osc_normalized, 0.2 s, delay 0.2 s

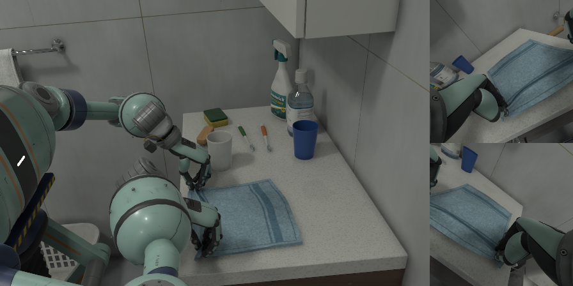R 429 5 892, 0 1 -100, 100 6 0, 0, tips 15 36 125, 21 51 126, 6 49 125, -13 47 122. L 415 219 893, -7 -1 -100, -100 -6 7, 0, tips 17 -37 125, 21 -52 126, 9 -52 126, -12 -47 122. Camera 463 -610 1479, 1 87 -49, 100 -5 -7

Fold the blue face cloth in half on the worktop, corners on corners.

[0.000, 0.000, 0.000, 0.000, 0.000, 0.000, 1.00, 0.000, 0.000, 0.000, 0.000, 0.000, 0.000, 0.000, 0.000, 0.000, 0.000, 0.000, 0.000, 0.000, 0.000, 0.000, 0.000, 0.000, 0.000, 1.00, 0.000, 0.000, 0.000, 0.000, 0.000, 0.000, 0.000, 0.000, 0.000, 0.000, 0.000, 0.000]
